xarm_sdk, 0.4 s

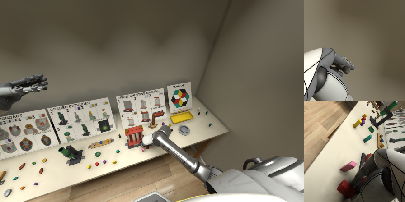R 480 -99 19, 22 -3 -97, 15 99 0, 16, tips 15 28 134, 17 73 136, 7 47 80, -11 44 71. L 598 289 586, 44 -90 -1, -89 -44 12, 104, tips 9 10 133, 25 -112 135, 7 -113 135, -11 -113 131. Base. Camera 134 -23 800, 71 -23 -67, -30 -95 0
right.set_servo_cartesian([479.8, -99.2, 19.3, -180.0, 13.0, 171.7])
right.set_gripper_position(128)
right.move_thumb(14.9, 28.2, 134.1)
right.move_index(16.6, 73.2, 135.9)
right.move_middle(7.0, 46.8, 79.8)
right.move_ring(-11.0, 43.6, 71.0)
left.set_servo_cartesian([598.2, 289.4, 586.1, 93.5, -83.0, 22.6])
left.set_gripper_position(850)
left.move_thumb(8.8, 9.9, 133.1)
left.move_index(24.9, -112.5, 134.8)
left.move_middle(6.5, -112.5, 135.3)
left.move_ring(-11.4, -113.2, 131.3)
base.move(0.0, 0.0, 0.0)

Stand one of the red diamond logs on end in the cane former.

right.set_servo_cartesian([479.9, -98.9, 17.0, -179.9, 13.0, 171.7])
right.set_gripper_position(99)
right.move_thumb(15.9, 31.2, 134.1)
right.move_index(16.6, 69.1, 135.8)
right.move_middle(6.9, 46.5, 79.3)
right.move_ring(-11.0, 43.9, 71.5)
left.set_servo_cartesian([598.2, 289.4, 586.0, 93.7, -83.0, 22.3])
